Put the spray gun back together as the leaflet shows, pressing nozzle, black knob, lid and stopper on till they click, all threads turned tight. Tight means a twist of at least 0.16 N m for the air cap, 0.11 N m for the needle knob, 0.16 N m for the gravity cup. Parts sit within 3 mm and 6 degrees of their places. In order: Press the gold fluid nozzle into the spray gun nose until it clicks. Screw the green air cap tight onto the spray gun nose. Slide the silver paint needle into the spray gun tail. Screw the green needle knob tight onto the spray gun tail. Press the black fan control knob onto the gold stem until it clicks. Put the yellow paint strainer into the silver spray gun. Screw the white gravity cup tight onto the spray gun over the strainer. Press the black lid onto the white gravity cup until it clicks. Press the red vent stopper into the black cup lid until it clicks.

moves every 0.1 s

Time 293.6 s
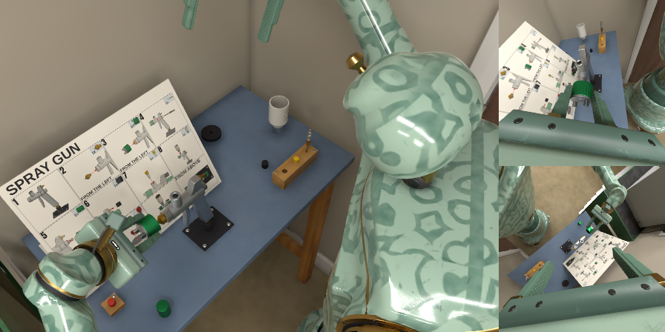C551 R491588387472590466413461469110e538589447 L449671356534555576567543439037e466662255

L500502502
L500505503
L499510504
L497514506
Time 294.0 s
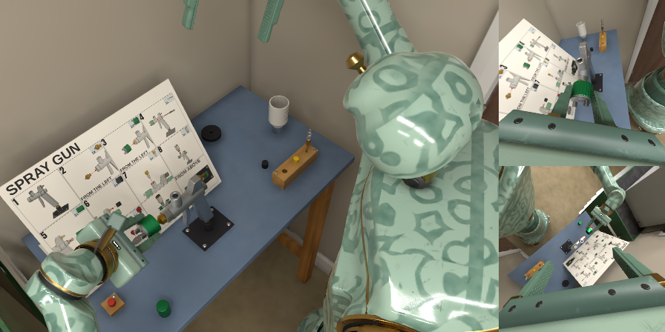C551 R491588387472590466413461469110e538589447 L449674358534556576567543439037e466663256

L496517507
L496517507
L496515506
L499511507
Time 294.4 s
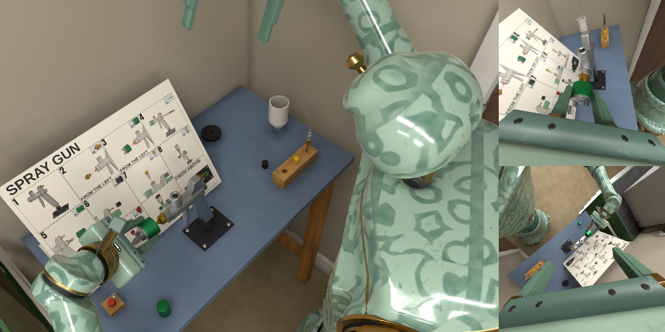C551 R491588387472590466413461469110e538589447 L447681361534556576567543439037e467665259

L503506507
L506502508
L509500509
L509500509
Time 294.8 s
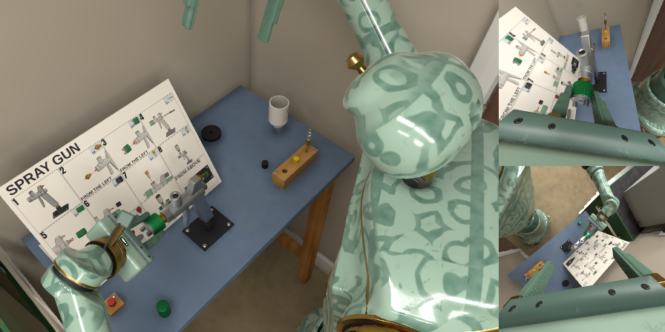C551 R491588387472590466413461469110e538589447 L450683365534556576567543439037e467667262

L507500507
L506499505
L505499504
L507499506
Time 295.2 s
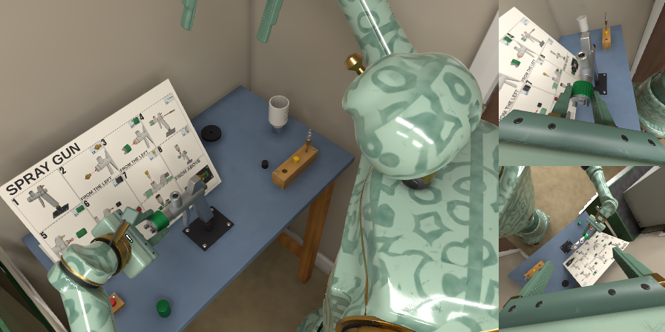C551 R490588386472590466413461469110e538589447 L451683366533556576567542439037e467667262

L508499507
L509499507
hold
hold
hold
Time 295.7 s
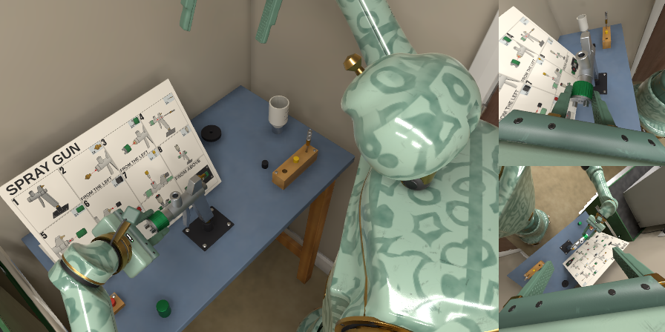C551 R490588386472590466413461469110e538589447 L451683366533556576567543439037e466667263

L507498505
L505498503
L502499500501501499500
L500499498
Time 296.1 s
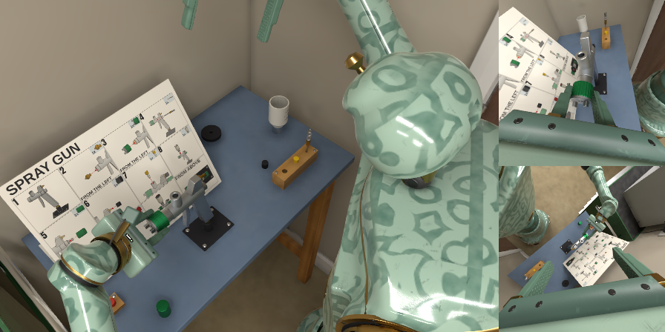C551 R491588387472590466413461469110e539589447 L451683366534556576567543439037e466667263

L499500498
L498501499
L499501500
L501500501
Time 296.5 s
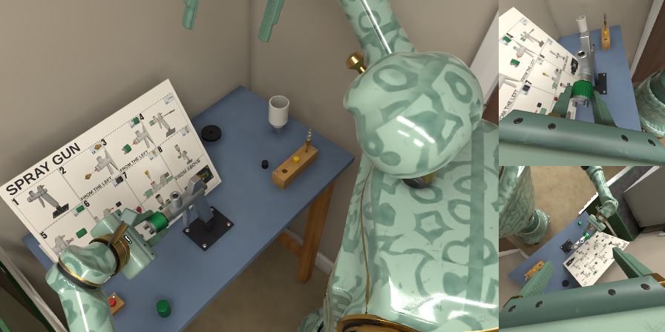C551 R491588387472590466413461469110e539589447 L450683366534555576567543439037e467667263

L503500502
L504500504
L504500504
L505499505
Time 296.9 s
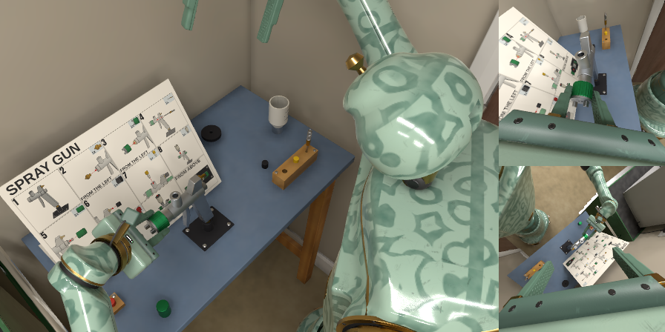C551 R490588386472590466413461469110e538589447 L451683366534555576567543439037e467667263

hold
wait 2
L503499503
L502499502
L500499500
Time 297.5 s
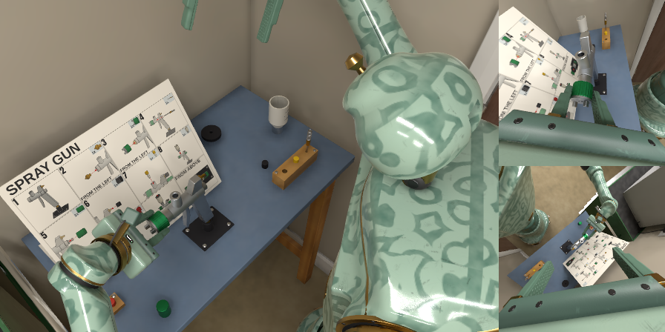C551 R491588387472590466413461469110e538589447 L451683366534556576567542439037e467667263

L498499498
L499497497
L500496497
L502496499
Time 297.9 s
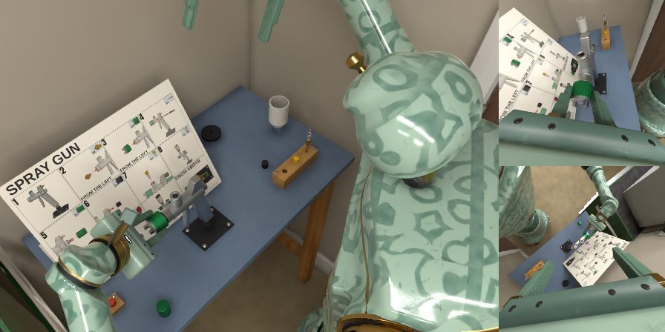C551 R491588387472590466413461469110e539589447 L450683365534556576567543439037e467667262

L502497501
L503498502
L504499503
L505500504
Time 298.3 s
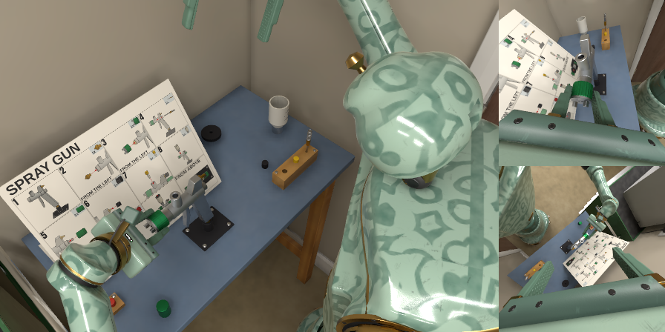C551 R491588387472590466413461469110e538589447 L451682366534556576567543439037e466667262

L506500505
hold
hold
L504500503
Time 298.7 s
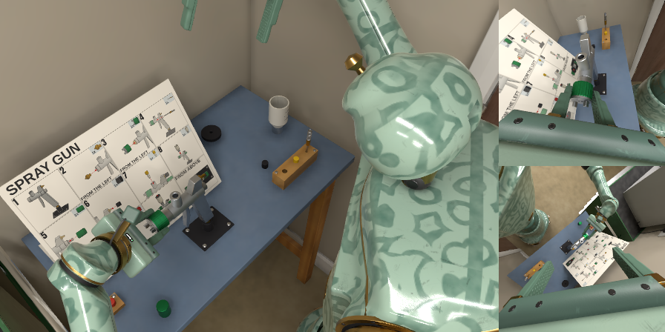C551 R490588386472590466413461469110e538589447 L451682366533556576567543439037e466666262

L503500501
L501500500
L499500498
L498500499
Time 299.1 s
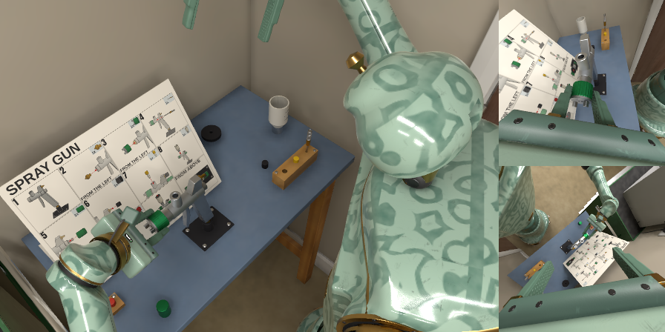C551 R491588387471590466413461469110e539589447 L451682365534556576567543439037e466667262

L497501500
L499501502
L500500502
L502499503
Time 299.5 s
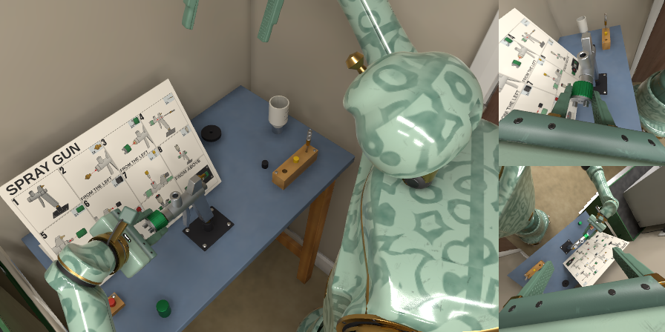C551 R491588387472590466413461469110e538589447 L450682366534556576567542439037e466667263

L504499504
L505499504
L505499505
hold
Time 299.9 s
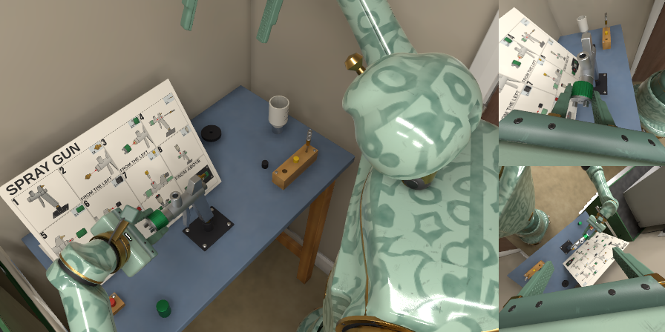C551 R490588386472590466413461469110e538589447 L450682366534556576567543439037e466667263

L505499505
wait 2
L504499503
L502499502
L501499500
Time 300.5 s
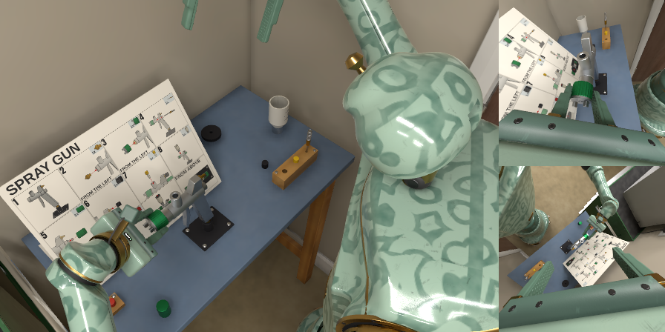C551 R491588387472590466413461469110e538589447 L450682366534556575566543438037e466666263

L499500498
L500501496
L502501496
L503501497
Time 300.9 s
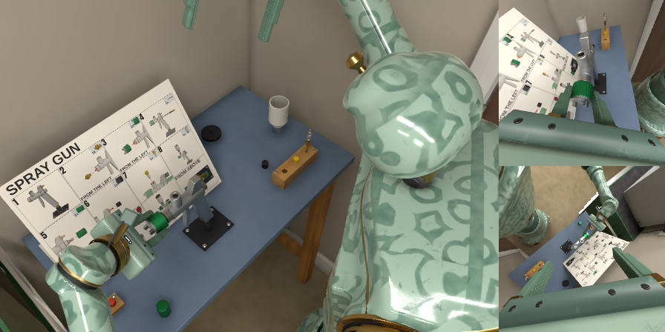C551 R491588387472590466413461469110e539589447 L451683365534555576567543439037e467667262

L503500500
L504500502
L505499504
L504499504
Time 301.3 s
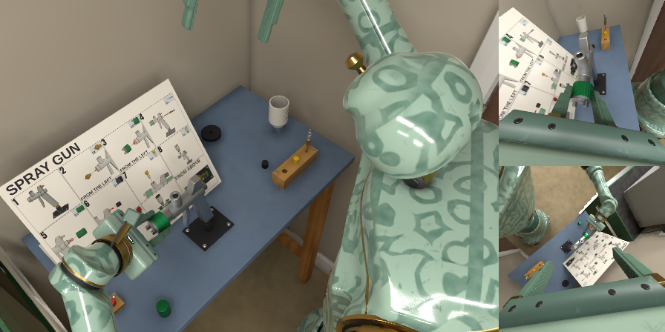C551 R490588387472590466413461469110e538589447 L451683365534556576567543439037e467667262

L505499505
hold
hold
L504499503
L502499501
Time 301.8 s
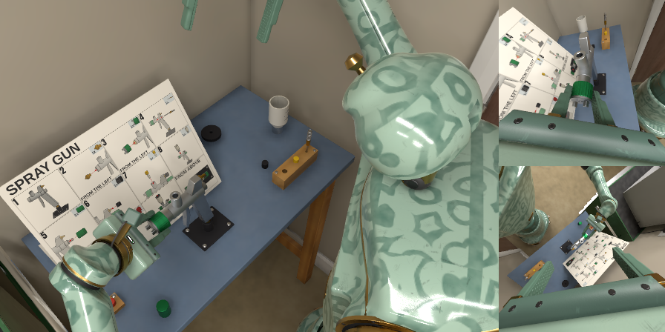C551 R490588386472590466413461469110e538589447 L451683365533556576567543439037e467667262

L500499499
L498499498
L496500500
L495500502
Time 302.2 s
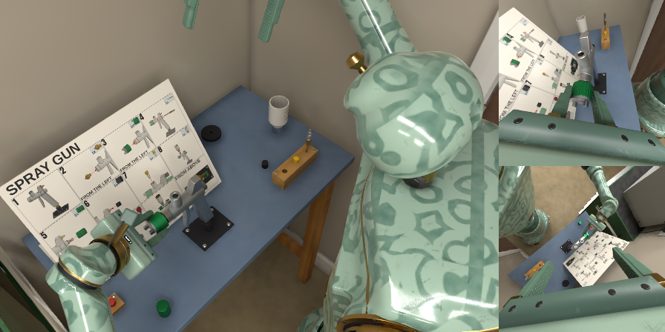C551 R491588387471590466413461469110e539589447 L450683365534555576567543439037e467667262

L498500503
L500499503
L502500504
L503500505
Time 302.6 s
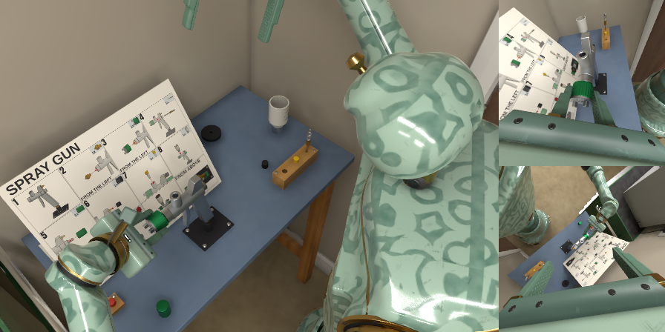C551 R491588387472590466413461469110e538589447 L450683366535555576567542439037e466667263

L504500506
L504500506
hold
hold
hold
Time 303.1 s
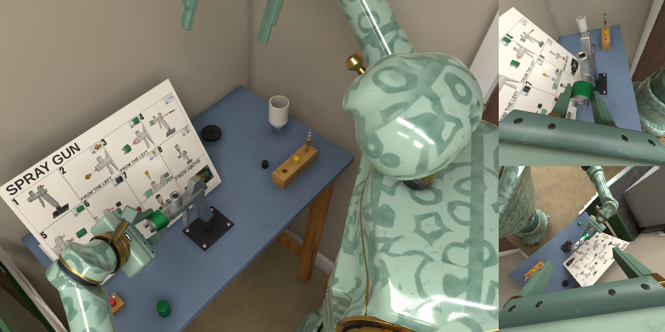C551 R490588386472590466413461469110e538589447 L450683366534556575566543438037e466667263

L502500504
L501500503
L499500501
L498499499
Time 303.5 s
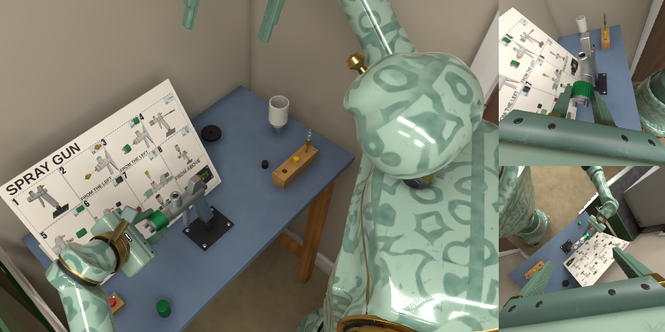C551 R491588387471590466413461469110e539589447 L450683366535556575566542438037e466667263

L498498498
L499496498
L501496499
L502497500
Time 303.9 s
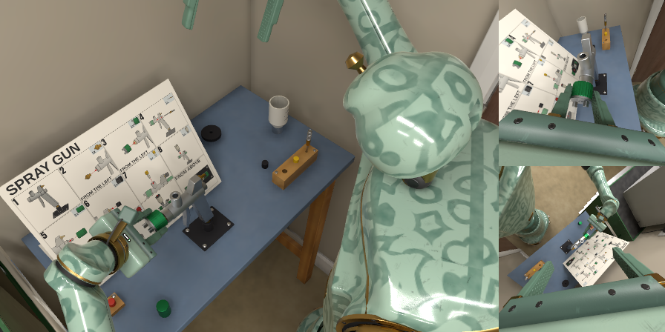C551 R491588387472590466413461469110e539589447 L450682366534556576567543439037e466666263

L503498502
L504499504
L505499504
L506499505
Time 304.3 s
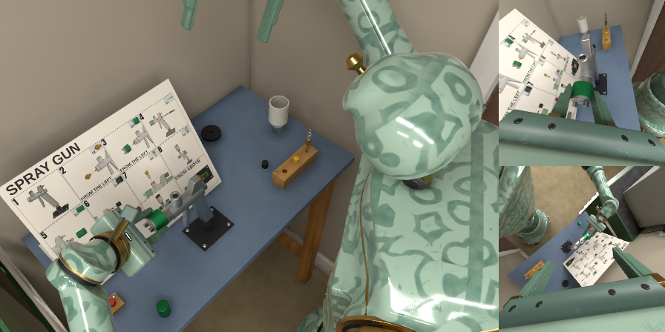C551 R490588386472590466413461469110e538589447 L450682366533556576567543439037e466666263

hold
hold
L504499503
L502499502
L501499500
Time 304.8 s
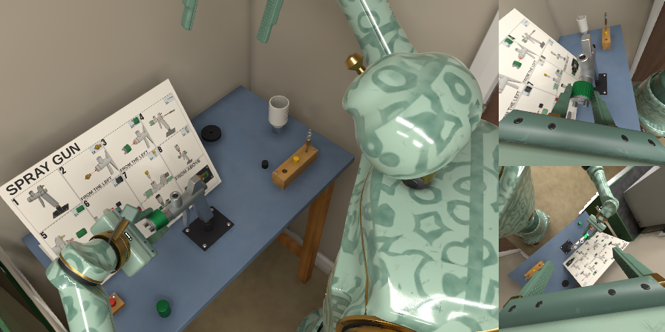C551 R490588387472590466413461469110e538589447 L450682366534556576567543439037e466666263

L500500498
L501501496
L502501495
L503501497
